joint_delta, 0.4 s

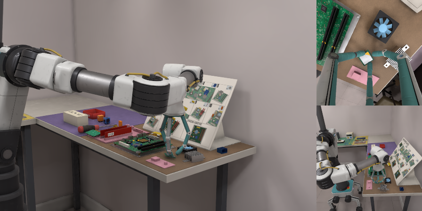R joints 73 70 -68 100 -98 92 -58, 504 -357 16, 0 0 -100, -6 -100 0, 27, tips 0 -20 199, 14 7 197, -19 13 199. Torso joints 269. Base. Camera -540 -1381 510, 67 71 -21, 73 -69 0

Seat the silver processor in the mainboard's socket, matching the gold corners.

R496499498498497495499485t500504499i500500500m504495499 B500500500
